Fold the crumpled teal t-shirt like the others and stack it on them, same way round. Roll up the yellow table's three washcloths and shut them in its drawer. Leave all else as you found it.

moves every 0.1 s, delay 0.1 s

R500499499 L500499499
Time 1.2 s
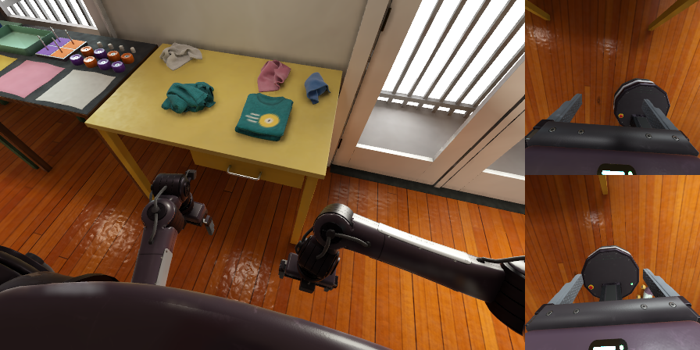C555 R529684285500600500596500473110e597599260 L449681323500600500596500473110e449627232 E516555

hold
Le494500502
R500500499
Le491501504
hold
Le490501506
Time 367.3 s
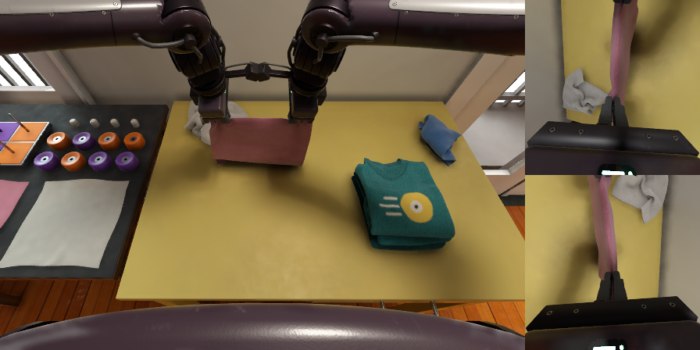C557 R520613357491595531500469595004e587529297 L479613357509595531500531405003e413528294 E500556

R501516480503500501500 L500517480503500499500
R501518479503499500500 L499517480503500500500
R500519478503499500500 L500519478503500500500
R500520477503500501500e505507500 L500520477503500499500
R500520476503500501500 L499520477503501499500
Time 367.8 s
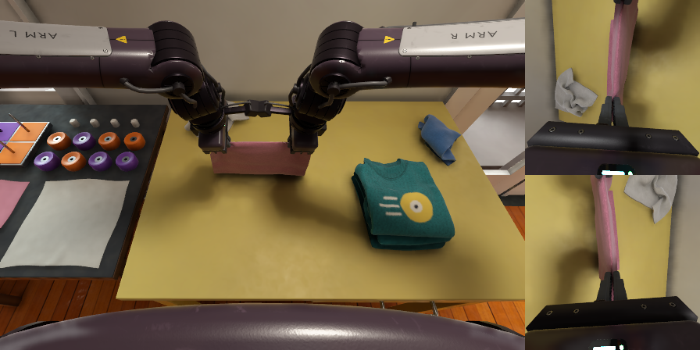C557 R519624346490593536499464593004e592533296 L480624346510593536500536407003e408533294 E500556

R500520476503500500500 L499519476503501499500
R501520477503500500500 L500519477503500500500e498508501
R501518478503499501500 L500519477503500500500e501506502
R501517479 L500517479
R501516479502500500500 L500516479501500499500
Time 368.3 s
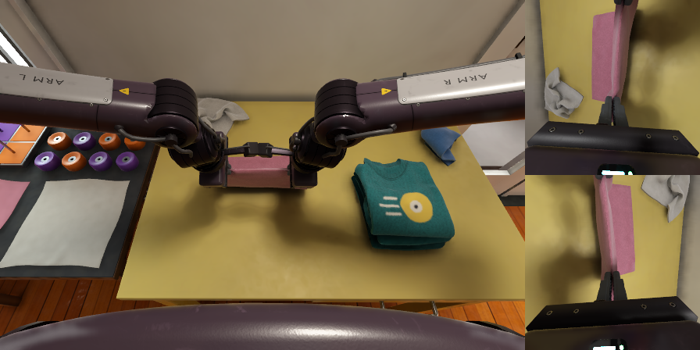C557 R520634335488591540499459591004e594538296 L480634335511591541500541409003e407536294 E500556

R500516479502500500500 L500517479501500499500
R499516479 L499516479
R500517479501500501500 L500516479502501500500
R501516480e499510502 L500516480
R501516480501500500500e495509504 L500516480501500499500
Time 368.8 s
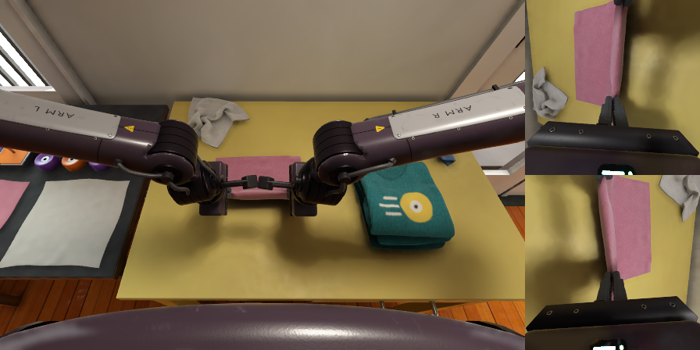C557 R520644323487590543500457590004e594545298 L480644322513589543500543410003e406544295 E500556

R500515479500499500500e496510504 L500515479
R500513477498499501500e500509502 L500513477498500499500
R500511477496500501500 L500511477496501500500
R501510477496500500500 L500510477495501500500
R501510476496500500500 L500510477496500499500
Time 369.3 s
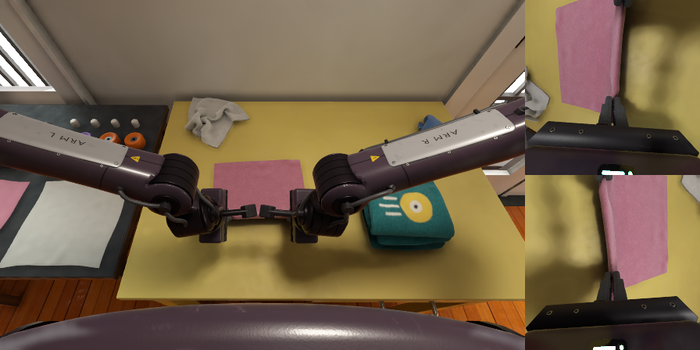C557 R520652311486591539500460592004e593550299 L480652311514591539500540408003e406549296 E500556

R500511476496500501500 L499511477496500499500e494514498
R500508480494500501500 L499508480494500500500e494515496
R500503486491499500500 L500503485491500500500
R500500491489500500500 L500500489489500500500
R501500492488500500500 L500499492488500500500
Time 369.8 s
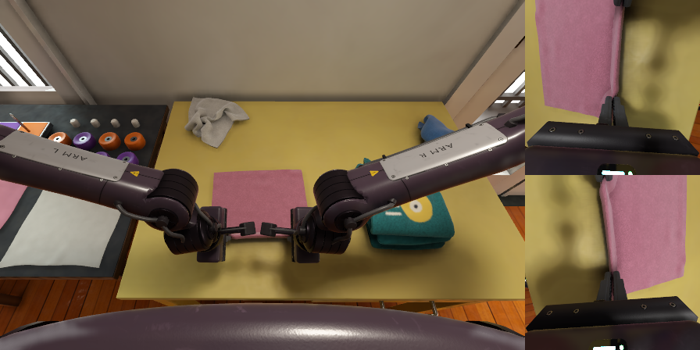C557 R520656301485594530499470595004e593552299 L480656302515594530500530405003e404554295 E500556

R501499493491500500500 L500499494491500500500
R500499496 L500499496
hold
hold
hold
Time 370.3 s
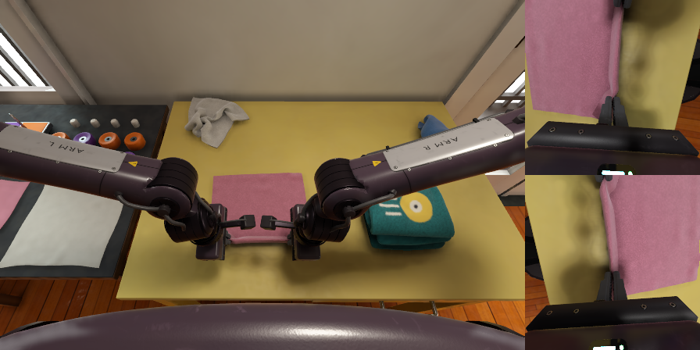C557 R520656299485597518500482598004e595552298 L480656299515597518500518402003e403553294 E500556

hold
R500499501494500500500 L500500501494500500500
R500498502489500500500 L500499502489500500500
R501497502487500500500e501494499 L500498503487500499500
R500497502487500501500 L500497502487500499500
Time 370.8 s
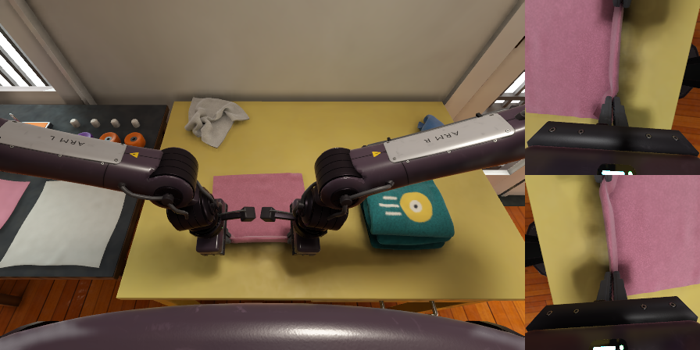C557 R520656300485599505500495600004e595551297 L480656300516599505500505400003e403552294 E500556

R500497502487500501500 L499497502487500499500
R500498502487500501500 L500497502487500500500
R500497502487500500500 L500497502487500500500
R501497502487500500500 L500498502487500500500
R500499503486500500500 L500499503487500499500
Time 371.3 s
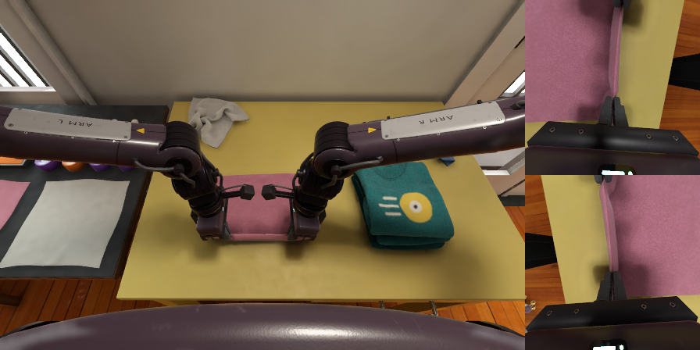C557 R520655302483597481500520598003e594551298 L479655302517597480500480402003e405552295 E500556

R500501504485500500500 L499500504486500500500e514501509
R500501505485500500500e483503508 L499501505485500500500e520500511
R501500505485500500500 L500500505485500500500e521503511
R501499505485500500500 L500500505485501500500e523508512
R500501505486500500500 L500501505485501500500e527508510
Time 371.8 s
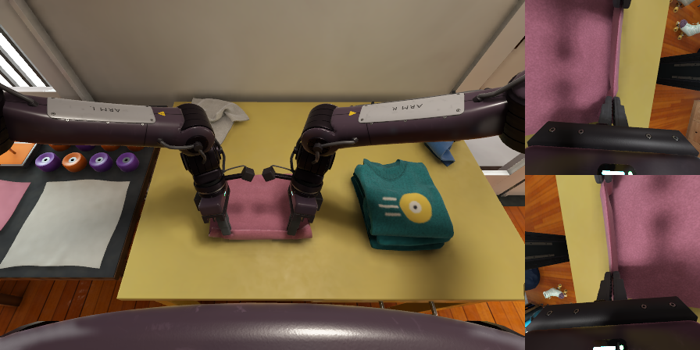C557 R520656304483588456500544590003e587553301 L479656304518588457500456410003e412554299 E500556

R500502504487500499500 L500502504486500501500
R501502504488500499500 L500502504488500501500
R501504503488500500500 L500503503489500500500
R500504504489500500500 L499503504489500500500
R500503504489499500500 L499504504489500500500
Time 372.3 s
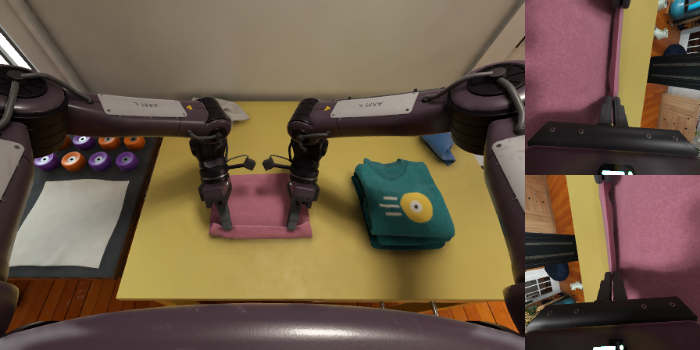C557 R520656307483575436500565576003e574556305 L479656307517575436500435424003e426557304 E500556

R501503503490499500500 L500504504490500500500
R500502502494500500500 L500502502494500500500
hold
hold
hold
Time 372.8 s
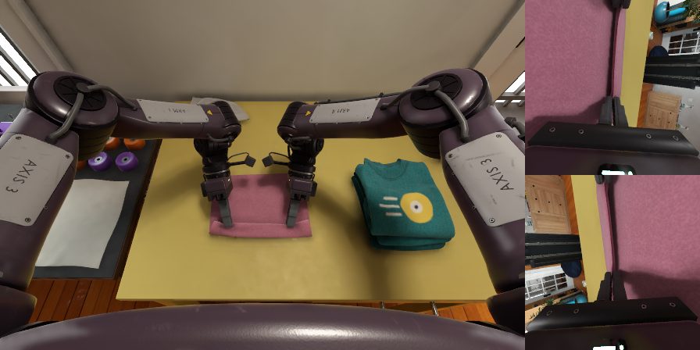C557 R519657309483567428500573568003e562560306 L479658309517567428500427432003e439561306 E500556

L500499498
hold
hold
R501499497
hold
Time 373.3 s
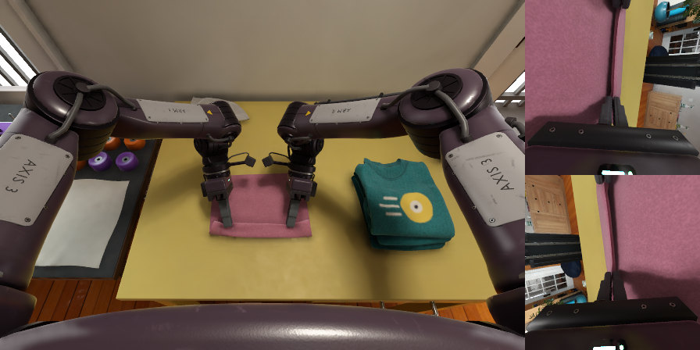C557 R520658309483567428500573568003e562560306 L480658309517567428500427432003e439561306 E500556

hold
hold
R501500500 L499499500
R500500503 L499499501
R500499503 L500500501500500501500
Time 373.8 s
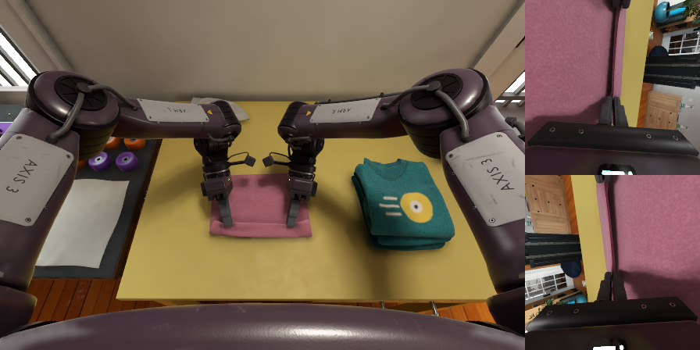C557 R520658309483567428500573568003e562560306 L479657309518567428500427432003e439561306 E500556

R501499503 L500500501
R501500503 L500499501
R500500503 L500499501
L499499500
hold
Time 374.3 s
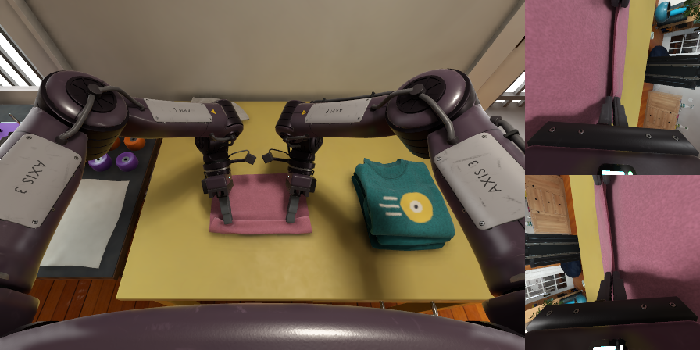C557 R520658312483567428500573568003e557560306 L479658311517567428500427432003e442561306 E500556

L500499498
hold
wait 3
L500499497
hold
L499499497
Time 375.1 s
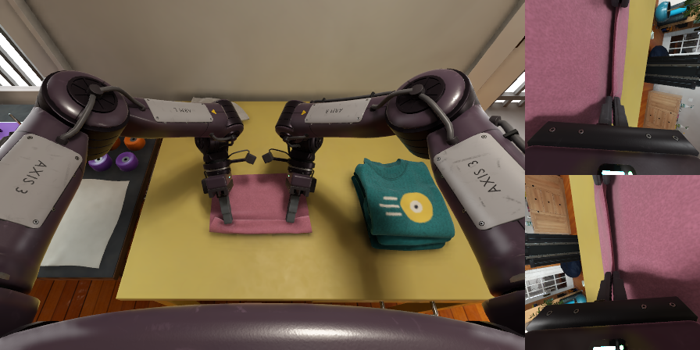C557 R520658312483567428500573568003e558560306 L480658311517567428500427432003e442561306 E500556

hold
hold
hold
R501499498501501500510 L500499498501500500510
R501498499501501500508 L500499499501500500508
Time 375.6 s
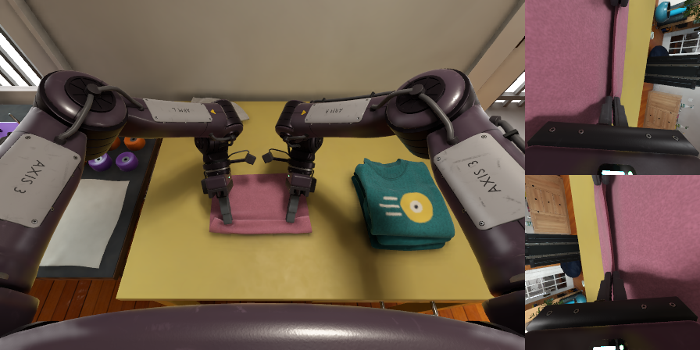C557 R520658312482568428500573569003e559560306 L480658311517568428500427431003e441561306 E500556

L500499499501500500500
R500499498502500500506 L500499499502500500505
R500500498508500499500 L499500499507500500500
R500500500513500500504 L499501499513500500503
R500500501516500500500 L500500501516500500500
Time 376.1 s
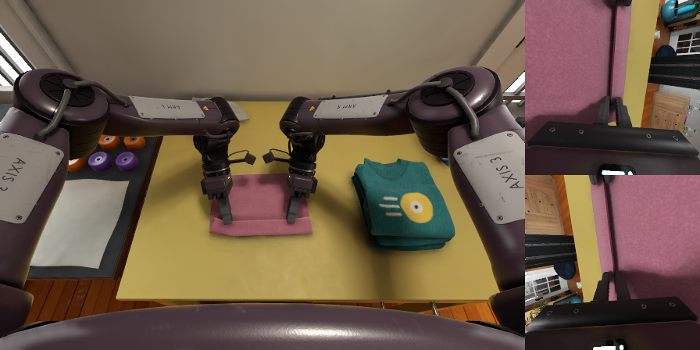C557 R520658312482575436500565576015e568559305 L479658311517575436500435424011e432559305 E500556

R500500502516500500504 L500499502516500500509
R500500502515500500500 L500500503516500500500
R500500503515500500503 L501500503516500499503
R500499503516500500500 L501500502515500499500
R500499502516500500504 L500500502515500500503
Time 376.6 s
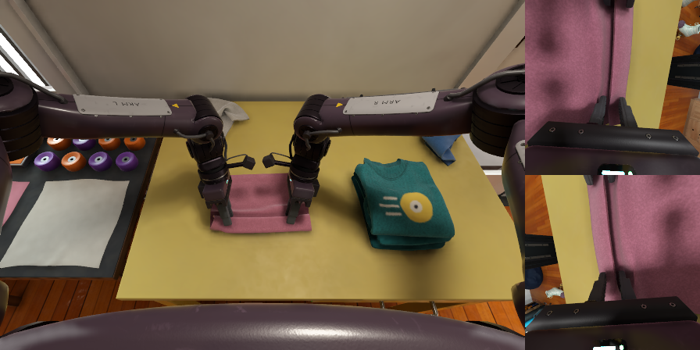C557 R520658315483591462501539592022e583555302 L479658313517591461500461408023e416556301 E500556

R500500502515500500500 L500499503515500500500
R500499503514500500500 L500499503515500500500
R500499502514500500500e510494496 L500499502514499500500e489494495
R500499501513500500500 L500499501513499500503
R500500501512500501500 L500500501512500500500
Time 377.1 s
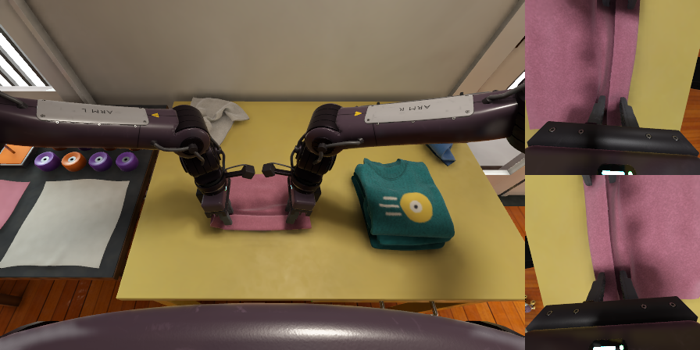C557 R520658316483597485501515599026e590553300 L479658315517597485501485401029e410554298 E500556

R500500501512500500504 L500500501512500500500
R501500502512500500500 L500499502512500500500
R501499501511500500500 L500499501511500500500
R500499500507500500500 L500500500507500500500
hold
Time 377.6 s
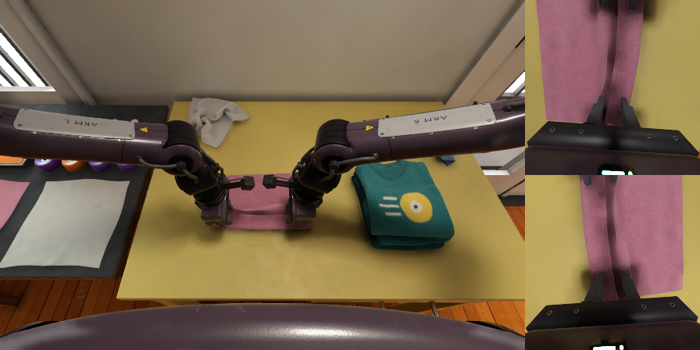C557 R520658318482598507501493600030e594552298 L479658316517598507501507400029e405553295 E500556

hold
hold
hold
L500499499
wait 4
R500500500 L500500501
hold
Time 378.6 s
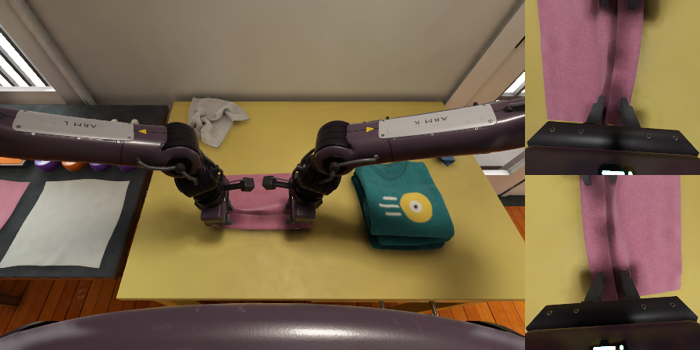C557 R519658317482598507501493600030e594552298 L479659316517598507500507400029e405553295 E500556

hold
hold
R500496499502500500500 L500496498502500500503
R500493498504500500500 L500493497504501500500
R500492497505500500500 L501492497505501500500
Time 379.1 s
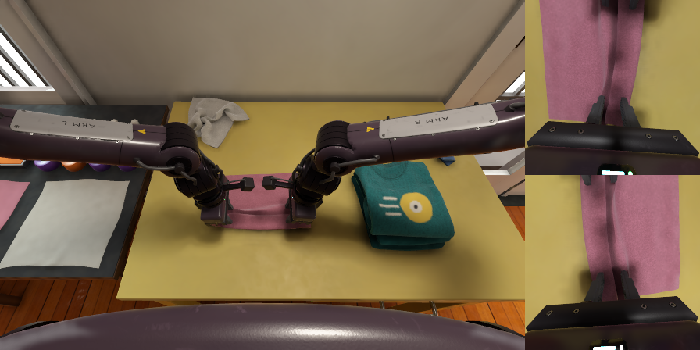C557 R519657317482598510500490600030e595552297 L479657316517598510500510400029e404553294 E500556

R501492497505499500504 L501492497505500500506
R501495495508500500500e502496499 L500494495508500500500
R500497492511500500507 L500497494511500500503
R499497491512500500500 L500498493512500500500
R500498491512500500504 L500498492512500500500e498501499
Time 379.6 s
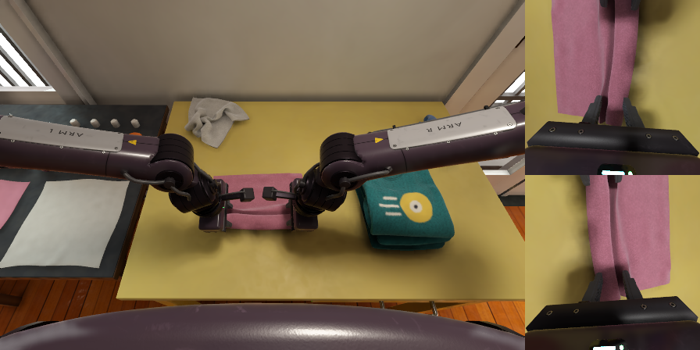C557 R519654315482595526500474597037e597550296 L480655314517595526500526404038e402553293 E500556

R500498491512500500500 L500498492512500500500
R500499492511500500500 L500498493511500500500
R500503495507500500500 L500503496507500500500
R500508498 L500508499503500500503
R500511500 L500511501
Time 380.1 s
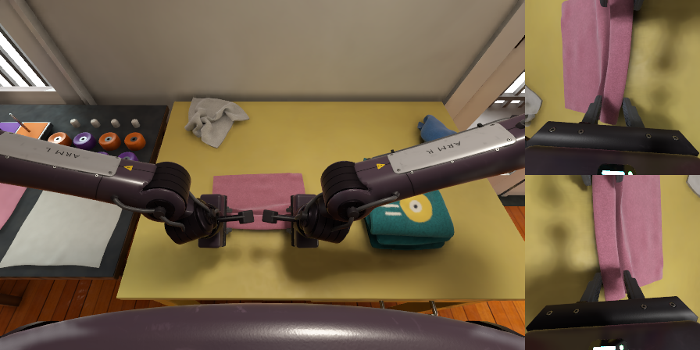C556 R520655312482590540500459591040e597553297 L480655312517590540500541409038e401554293 E500556

R500511501 L500510500
R501506500 L500506499
hold
L500500499500500500497
hold
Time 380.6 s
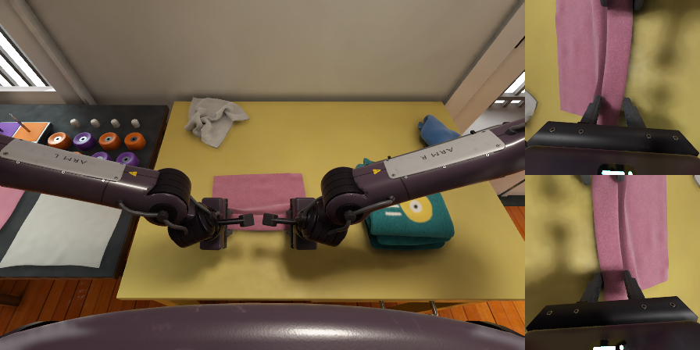C557 R520659312482590540500459591040e596555297 L480659312517590540500541409041e401557293 E500556

L500500499500500500490
L500500499500500500490
L500500499500500500490
L500500500500500500506
hold
L500499499
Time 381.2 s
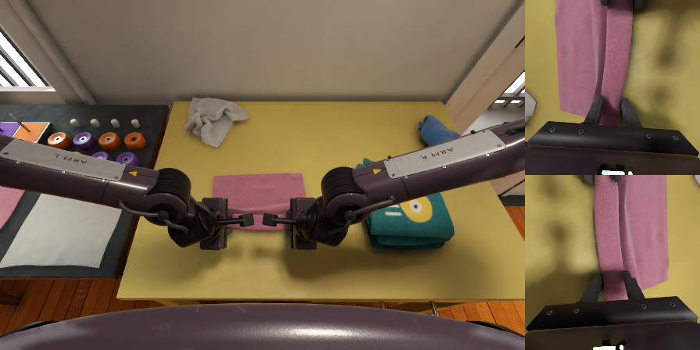C557 R520659312482590540500459591040e596555297 L479659313517590540500541409039e401557292 E500556

hold
hold
hold
R500496499496500500500 L501496498495500500500
R500492498491500500500e499489501 L501492497490500500500
R499490498489500500500 L501490498489500500500e501489503
